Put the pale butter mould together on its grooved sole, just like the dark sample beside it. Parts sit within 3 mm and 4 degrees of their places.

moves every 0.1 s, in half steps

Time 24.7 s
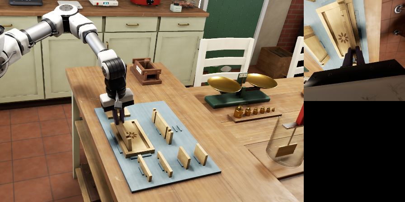C531 R491671489511599510409514461011e429596552

R508508501495502515500
R508508501494500513500
R506506503492500511500
R504508503493500507500
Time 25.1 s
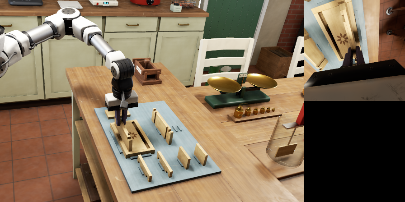C531 R492672489502600505408504461011e431598552

R503508505493500505500
R503508505493500503500
R501506504496500501500
hold
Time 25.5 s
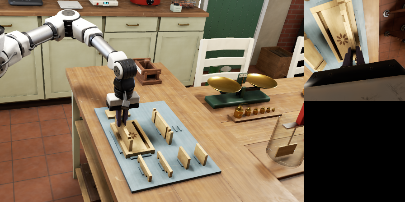C531 R492673489500600502408501461011e430601552

hold
R500500500
hold
hold
hold
R500500500500500500510
R500500500500500500509
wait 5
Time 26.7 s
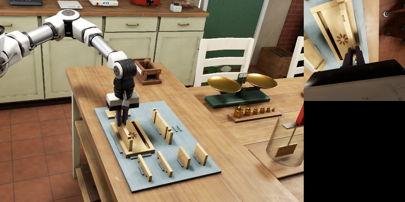C531 R492673489500600502408501461017e430600553

hold
hold
hold
R502490502
R502476502
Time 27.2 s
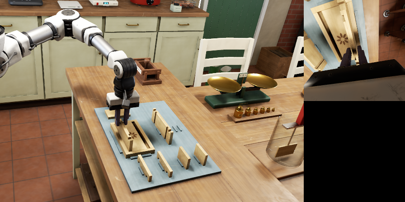C531 R492673490500600502408501461020e430600553

R503454505
R509442506500500502508
R531452518
R553474530
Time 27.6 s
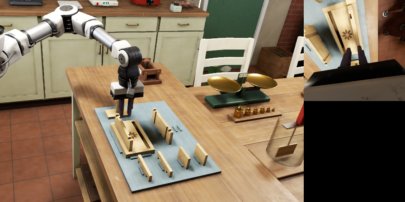C531 R496662492499600501408500461020e430596552

R579492547
R590502555498500500500
R581514547
R559524535
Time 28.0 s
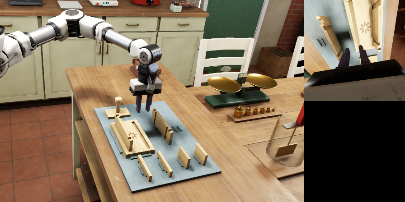C531 R513664502499600500408499461028e435599548

R531524520
R513518508
R502510502
hold
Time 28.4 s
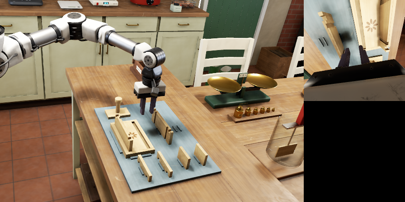C531 R515667504499600500408499461028e437601547

hold
hold
B504498500
B515493500
B530486499
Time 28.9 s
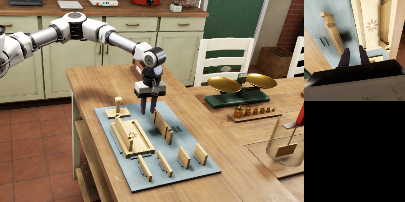C531 R517666504500600501408500461028e439601548

B540481499
B539482499
B528487500
B513494500
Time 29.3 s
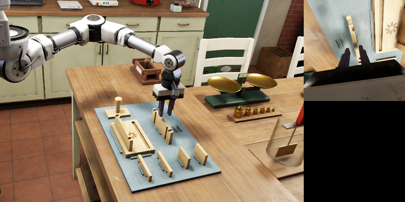C531 R533667505499600500408499461028e456601549

hold
hold
hold
hold
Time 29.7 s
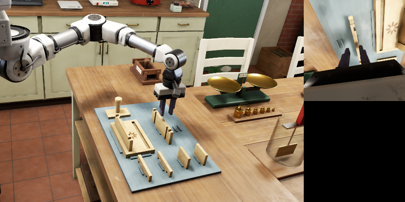C531 R534667505499600500408500461028e456601549

hold
hold
R490512498
R484528499
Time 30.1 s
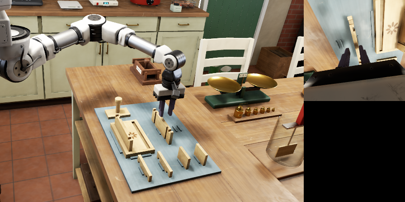C531 R533668505499600500408500461028e456601549

R488542500500498502500
R496546499
R498544498
R500536500500500500472
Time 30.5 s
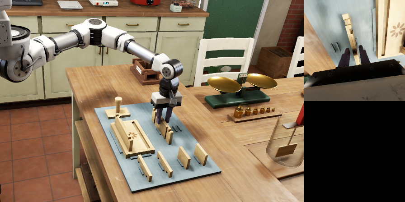C531 R532677505499600500408499460028e456605550

R500522500
R500510500
R500502500
hold
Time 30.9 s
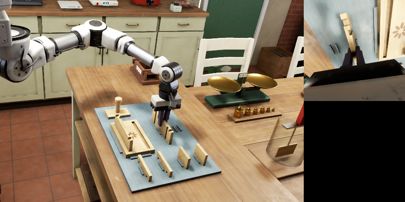C531 R532679505499600500408499460011e456607550

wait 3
R500488500
R498472500
R487450492500502502500
R469438478499502508500
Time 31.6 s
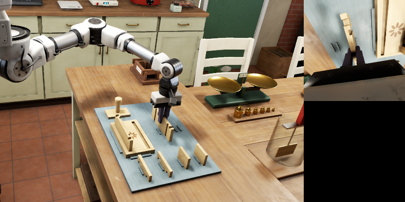C531 R531674504498600500408498461011e456604550

R444448459498500514500
R424472446496500520500
R422502447496500522500
R435522456496500520500
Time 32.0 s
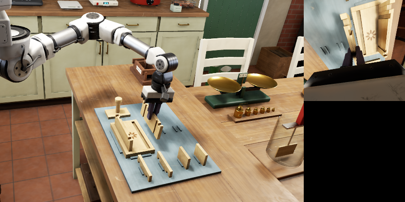C531 R520667496489599498408489461011e455600550

R458528472
R480520486499500506500
hold
hold
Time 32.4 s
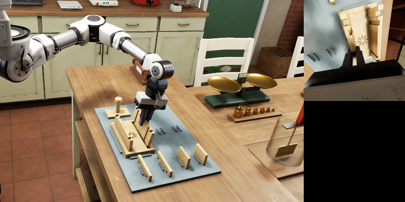C531 R513671491481598497410481461011e455602550

hold
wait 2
R500502500
R500506500500500498500
R498508500
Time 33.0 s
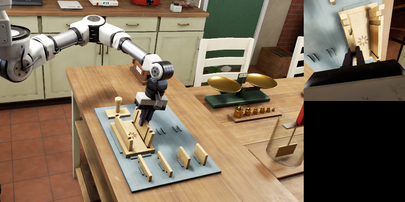C531 R513672491482598497410482461011e455603550

R498508500
R502508498
R507506497
R505506497503500496500
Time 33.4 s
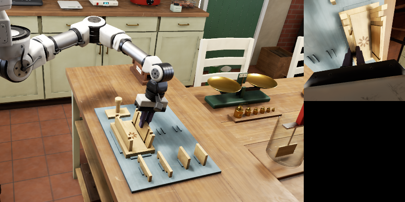C531 R513674491482598497410482461011e456603550

R501504496504500491500
R498506498505500485500
R496508497507500483500
R496512497505498485500
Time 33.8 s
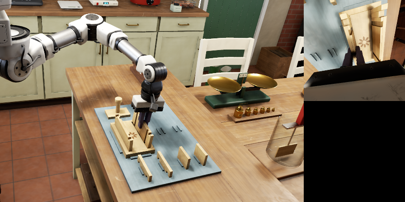C531 R512675490492600501408493461011e453602551

R496514499502498488500
R498508502498500487500
R498506502498500489500
R498504500
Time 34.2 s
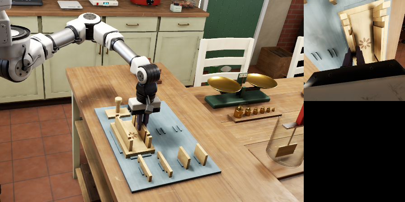C531 R512676490499600501408500461011e450602554

hold
R500500500
hold
hold
R500500500500500500510
R500500500500500500508
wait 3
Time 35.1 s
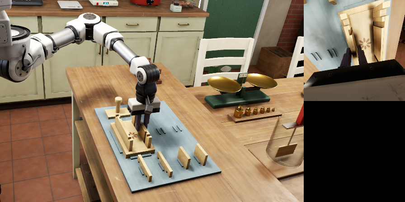C531 R511677490499600501408500461019e450602554

hold
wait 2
R500488500
R500472500500500500509
R500454500
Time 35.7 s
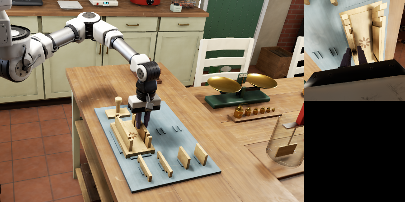C531 R511673490499600501408500461019e450601554

R500446498
R512458492
R526476480
R552492459
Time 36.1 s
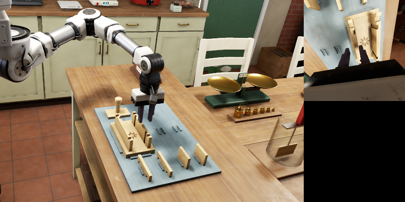C531 R515665488499600501408500461028e451597552

R576498441
R592502427
R599502422
R602504421
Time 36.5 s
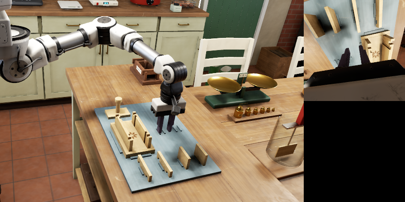C531 R534666473499600501408499461028e468599537

R599508422498500500500
R585522432
R564532449
R540532471
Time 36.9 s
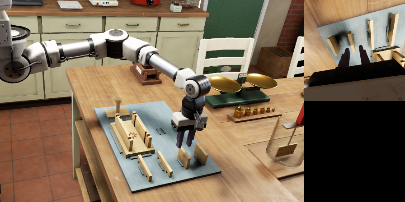C531 R550670460498600500408498461028e481604519

R519522487
R507512497
hold
hold
hold
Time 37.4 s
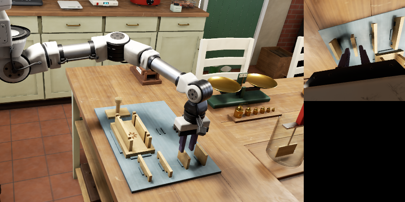C531 R551672460499600500408499461028e482606516

hold
R500518502
R500534502
R498544502
R500540500500500498472
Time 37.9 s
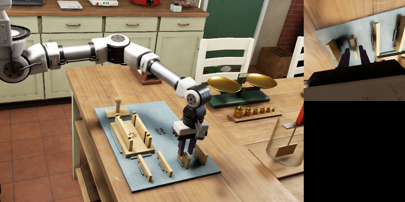C531 R551678460499600500408499461028e482608516

R500528500
R500514500
hold
hold
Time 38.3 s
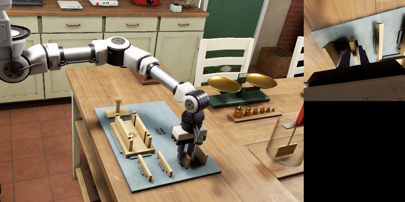C531 R551682460500600500408500461026e482610517

hold
hold
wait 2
R500486502
R496470501500504502500
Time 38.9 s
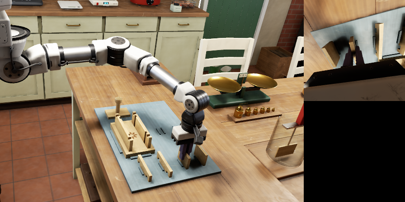C531 R551681460500600500408500461009e482610517

R485444503499516504500
R470426507501532506500
R451420513501552508500
R434430518500568510500
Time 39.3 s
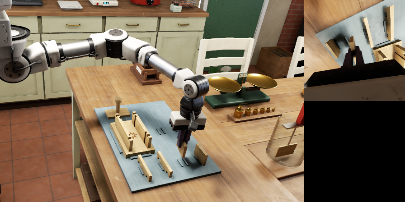C531 R546667461496600501402496481009e480603520

R423454523502578513500
R420476524505582515500
R420492526507584516500
R420498526508584514500
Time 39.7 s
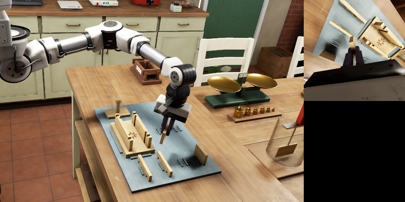C531 R530661466489599507408487537009e475599528

R422500527508584512500
R424500527510582510500
R433500524511574506500
R443502520509562506500
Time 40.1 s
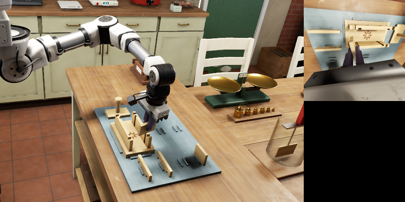C531 R514661471491598520443479580009e469596535

R463504514508542503500
R481506507504524503500
R493508503
R498508500
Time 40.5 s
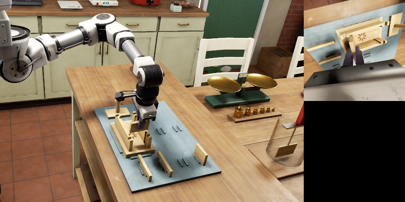C531 R509662473494597524462475589009e467596537

R500504500500500500500
hold
R500500500
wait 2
R500502500
R500504500502502498500
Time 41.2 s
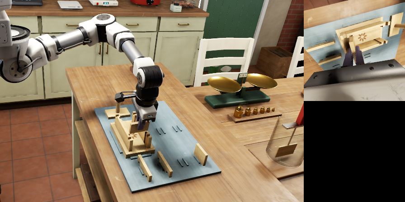C531 R509662473494597524462475589009e468596537

R500508500
R500508500
R500508500
R496504499
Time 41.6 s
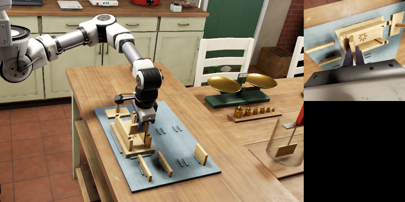C531 R509664473495597525463475589009e468597536

R494502499498500502500
R498502500497498508500
R502504498494498509500
R505504497493498503500
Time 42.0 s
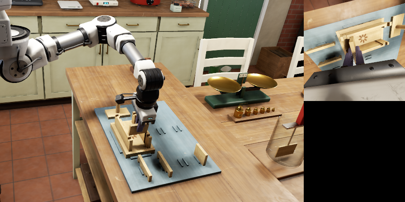C531 R509664473491597523463475589009e468598537

R502504498489500496500
R502504502485500493500
R499506504481500493500
R499506504481500493500
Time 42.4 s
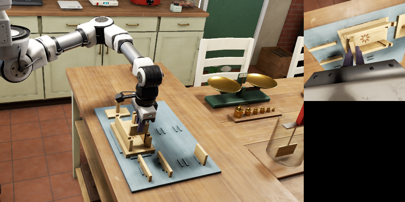C531 R509665473494599515462483591009e464601542

R499506504481500493500
R499508504483500493500
R499508504487502496500
hold
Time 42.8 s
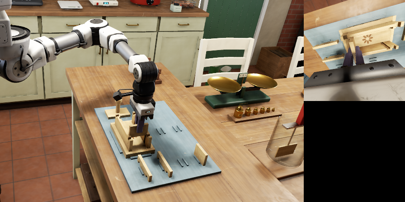C531 R509667474499600502462498592009e459605548

R500500502498500500500
hold
hold
R500514500
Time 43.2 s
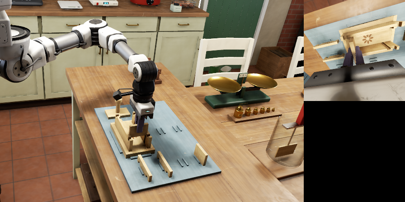C531 R509667474500600501462499592009e458605548

R500530500
R500542500
R500544500
R500534500
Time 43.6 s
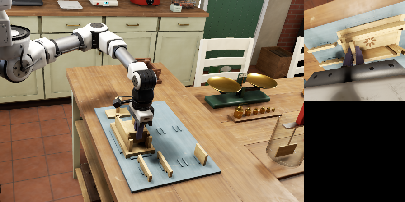C531 R509675474499600501462499592009e459609548

R500520500500500500510
R500506500500500500509
hold
hold
